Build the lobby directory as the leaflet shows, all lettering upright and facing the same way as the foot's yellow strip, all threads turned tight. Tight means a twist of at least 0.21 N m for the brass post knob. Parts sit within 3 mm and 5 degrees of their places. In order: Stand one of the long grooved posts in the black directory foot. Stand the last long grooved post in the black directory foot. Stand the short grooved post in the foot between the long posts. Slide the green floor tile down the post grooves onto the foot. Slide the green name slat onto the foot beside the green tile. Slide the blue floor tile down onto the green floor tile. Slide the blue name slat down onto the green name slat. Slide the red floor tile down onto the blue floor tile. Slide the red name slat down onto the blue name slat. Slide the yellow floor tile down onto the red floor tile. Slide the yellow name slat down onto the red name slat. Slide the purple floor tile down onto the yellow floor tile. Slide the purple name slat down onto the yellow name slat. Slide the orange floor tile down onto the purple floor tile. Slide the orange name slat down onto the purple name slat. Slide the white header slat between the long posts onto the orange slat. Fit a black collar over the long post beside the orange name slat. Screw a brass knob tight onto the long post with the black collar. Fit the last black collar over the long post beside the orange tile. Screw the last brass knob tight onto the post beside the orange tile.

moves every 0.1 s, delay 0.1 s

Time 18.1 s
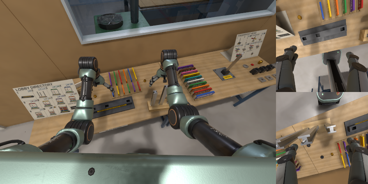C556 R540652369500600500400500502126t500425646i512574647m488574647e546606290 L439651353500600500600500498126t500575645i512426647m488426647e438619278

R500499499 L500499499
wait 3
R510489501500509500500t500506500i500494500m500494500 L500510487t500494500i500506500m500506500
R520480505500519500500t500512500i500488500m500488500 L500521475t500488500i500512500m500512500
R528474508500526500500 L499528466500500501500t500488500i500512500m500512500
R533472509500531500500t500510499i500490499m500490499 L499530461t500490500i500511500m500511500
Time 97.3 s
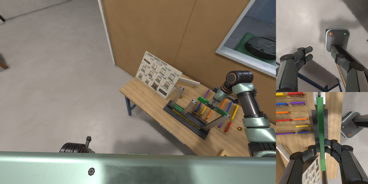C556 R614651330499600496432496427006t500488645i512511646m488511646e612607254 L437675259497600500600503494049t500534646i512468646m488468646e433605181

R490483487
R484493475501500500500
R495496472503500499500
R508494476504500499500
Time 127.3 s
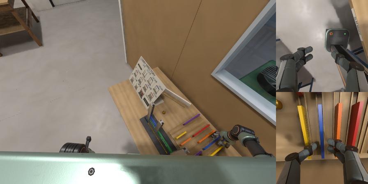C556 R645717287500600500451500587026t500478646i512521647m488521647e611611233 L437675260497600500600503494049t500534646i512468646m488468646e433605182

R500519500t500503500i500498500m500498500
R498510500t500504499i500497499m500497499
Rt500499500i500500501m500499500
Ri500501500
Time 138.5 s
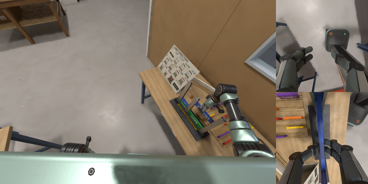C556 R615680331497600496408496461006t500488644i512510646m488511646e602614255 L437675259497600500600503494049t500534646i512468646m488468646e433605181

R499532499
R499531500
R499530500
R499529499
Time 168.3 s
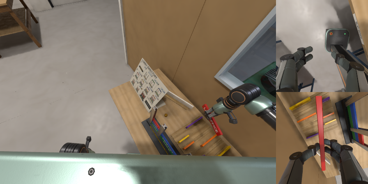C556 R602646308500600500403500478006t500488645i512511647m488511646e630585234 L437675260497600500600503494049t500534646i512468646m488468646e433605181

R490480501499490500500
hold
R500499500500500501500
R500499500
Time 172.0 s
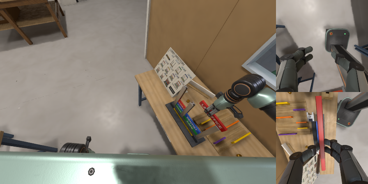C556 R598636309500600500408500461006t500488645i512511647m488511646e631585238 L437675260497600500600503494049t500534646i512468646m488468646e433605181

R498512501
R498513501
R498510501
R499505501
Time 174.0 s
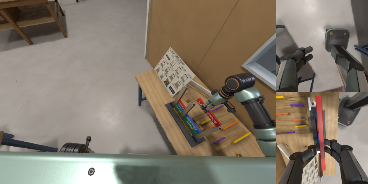C556 R601645319496600497408496462006t500488645i512511647m488511646e617604244 L437675259497600500600503494049t500534646i512468646m488468646e433605181

R502503500
R499503498
R499504499
R499506500
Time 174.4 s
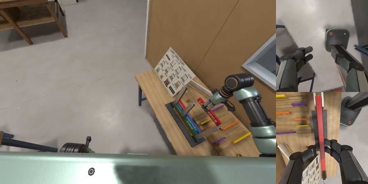C556 R603647320497600496408495462006t500488645i512511647m488511646e615606245 L437675260497600500600503494049t500534646i512468646m488468646e433605181

R499507500
R499504500
hold
hold
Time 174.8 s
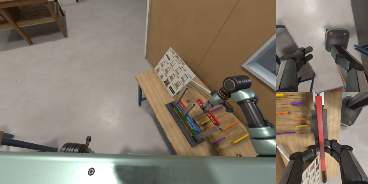C556 R603651320497600497408496462006t500488645i512511647m488511646e614607245 L437675259497600500600503494049t500534646i512468646m488468646e433605181

R500511497
R500523496
R499524497
R500518499
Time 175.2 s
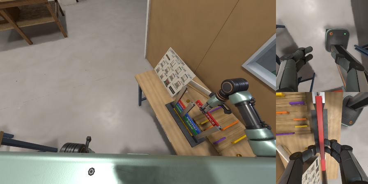C556 R603654320497600497408496462006t500488645i512511647m488511646e612609244 L437675260497600500600503494049t500534646i512468646m488468646e433605181

R499515499
R499511499
R499505499
hold
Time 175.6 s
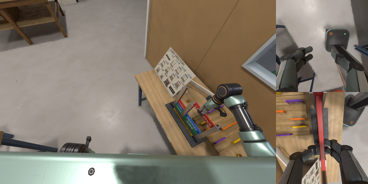C556 R603663320497600497408496462006t500488645i512511647m488511646e609612243 L437675260497600500600503494049t500534646i512468646m488468646e433605181

hold
R500511500
R500524500
R499532499
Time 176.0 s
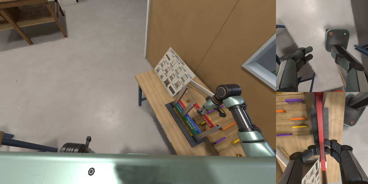C556 R603664320497600497408496462006t500488645i512511647m488511646e608613243 L437675260497600500600503494049t500534646i512468646m488468646e433605181

R499536500
R499537500
R499535500
R499535499
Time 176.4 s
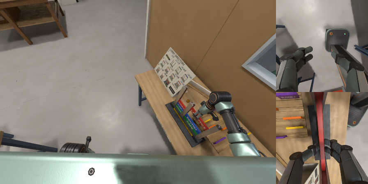C556 R603682320496600496408495462006t500488645i512511647m488511646e600618243 L437675260497600500600503494049t500534646i512468646m488468646e433605181

R499533499
R499523500
R499515500
R500506499
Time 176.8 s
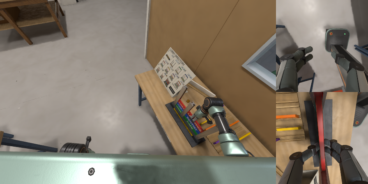C556 R603696320496600496408495462006t500488645i512511647m488511646e594621245 L437675260497600500600503494049t500534646i512468646m488468646e433605181

hold
hold
hold
Rt500512495i500489495m500491496
Rt500499500i500499500m500499500
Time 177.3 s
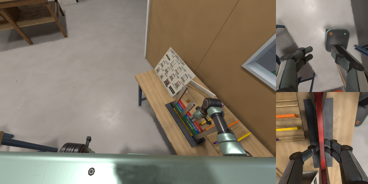C556 R603697320497600497408496462006t500488645i512511647m488511646e594621245 L437675260497600500600503494049t500534646i512468646m488468646e433605181

R500498499t500498500i500501500m500501500
R499496499t500498500i500503500m500503500
R496484498t500497500i500504500m500504500
R490472496t500493500i500510500m500508500
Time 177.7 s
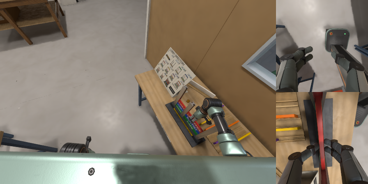C556 R603696320497600496408496462011t500484645i512513647m488513646e594621245 L437675260497600500600503494049t500534646i512468646m488468646e433605181

R472478488t500491500m500508500
R455488479500502500500t500495500i500506500m500506500
R458487474500512500500
R472481474500523500500
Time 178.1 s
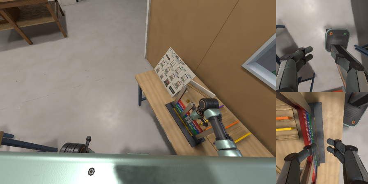C556 R589688313497600497406496465027t500477646i512521647m488521646e591623237 L437675260497600500600503494049t500534646i512468646m488468646e433605181

R486477475499529500500
R494475476499532500500
R497475477500534499500
R497475477500534499500
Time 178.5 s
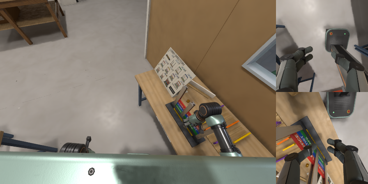C556 R584677303497600499400497509027t500477645i512521647m488521647e593621226 L437675260497600500600503494049t500534646i512468646m488468646e433605181

R496474477499534500500
R496473477499534500500
R496474478500534499500
R496475478500534499500
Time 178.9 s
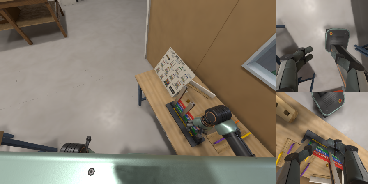C556 R582666293498600500418499557027t500477645i512521647m488521647e604613218 L437675260497600500600503494049t500534646i512468646m488468646e433605181

R497476478499533499500
R497476478499532500500
R497479482500528500500
R497482485500523500500
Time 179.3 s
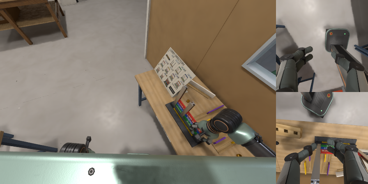C556 R581656284500600500454500589027t500477645i512521647m488521647e621596216 L437675260497600500600503494049t500534646i512468646m488468646e433605182

R497488491500515500500
R498496497
hold
hold
